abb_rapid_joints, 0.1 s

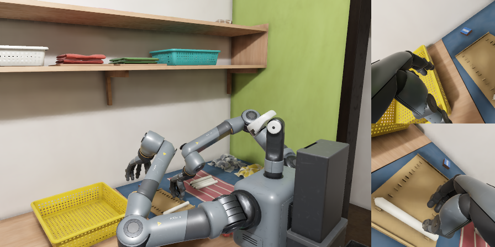R joints 126 40 -106 102 -94 61 -89, 503 57 65, 1 0 -100, 100 -2 1, 25, tips 17 26 124, 25 67 125, 6 67 124, -14 68 121. L joints 44 76 -10 130 74 -98 53, 513 247 201, 0 0 -100, -100 0 0, 96, tips 17 13 122, 29 -106 123, 6 -107 125, -18 -107 121. Torso joints 464. Base. Camera -389 834 663, 72 -67 -20, -69 -73 -2
T_ROB_R: MoveAbsJ [125.9,40.3,-106.3,101.9,-93.8,61.3,-89.4], vmax, fine, tool0;
T_ROB_R: g_MoveTo 24.6;
T_ROB_R: Set_thumb [17.0,26.0,123.9];
T_ROB_R: Set_index [25.3,67.1,125.2];
T_ROB_R: Set_middle [5.6,67.1,124.3];
T_ROB_R: Set_ring [-14.5,67.9,121.1];
T_ROB_L: MoveAbsJ [44.2,76.4,-10.5,130.1,74.1,-97.6,53.4], vmax, fine, tool0;
T_ROB_L: g_MoveTo 96.0;
T_ROB_L: Set_thumb [16.9,12.7,121.9];
T_ROB_L: Set_index [29.1,-106.0,123.5];
T_ROB_L: Set_middle [5.6,-106.9,124.6];
T_ROB_L: Set_ring [-18.0,-107.0,121.0];
Set_torso [464.1];
Set_base [0.0,0.0,0.0];

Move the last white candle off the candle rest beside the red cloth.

T_ROB_R: MoveAbsJ [125.1,35.4,-105.6,100.1,-94.7,61.6,-86.0], vmax, fine, tool0;
T_ROB_R: g_MoveTo 24.7;
T_ROB_R: Set_thumb [17.1,26.1,123.9];
T_ROB_R: Set_index [25.8,67.1,125.2];
T_ROB_R: Set_ring [-14.8,68.0,121.1];
T_ROB_L: MoveAbsJ [44.4,76.4,-10.6,130.1,74.1,-97.7,53.5], vmax, fine, tool0;
